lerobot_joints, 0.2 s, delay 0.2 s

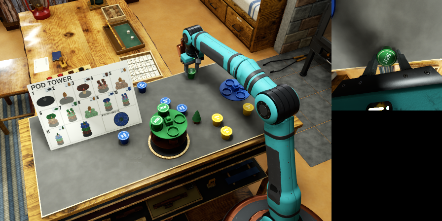R joints 5 19 80 0 81 0, 845 -67 59, 0 0 -100, 9 100 0, 49. Camera -93 673 1097, 57 -35 -75, -55 -84 -2
{"j1.pos": 5.0, "j2.pos": 18.8, "j3.pos": 80.2, "j4.pos": 0.2, "j5.pos": 80.8, "j6.pos": -0.1, "grip.pos": 45}

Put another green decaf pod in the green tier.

{"j1.pos": 0.9, "j2.pos": 12.3, "j3.pos": 82.2, "j4.pos": 0.2, "j5.pos": 85.4, "j6.pos": -5.9, "grip.pos": 43}
